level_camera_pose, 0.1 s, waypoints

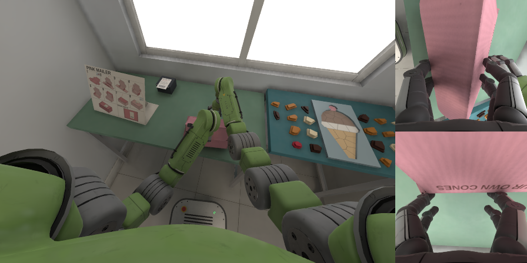R 130 684 544, 2 100 8, -99 1 11, 99, tips 18 -58 147, 18 58 147, -18 57 147, -18 -57 147. L 49 631 406, 4 90 43, 9 -43 90, 85, tips 19 48 150, 18 -53 150, -18 -53 150, -18 47 150. Base. Head 6 58. Camera 1561, 0 85 53, 100 0 0
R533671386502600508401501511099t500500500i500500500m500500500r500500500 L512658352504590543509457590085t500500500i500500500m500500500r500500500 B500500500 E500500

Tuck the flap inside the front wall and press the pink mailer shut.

R532671385501600508401500510099t501500500 L513659357503596528510472595055t500493500i500524500m500527500r500481500 E498500
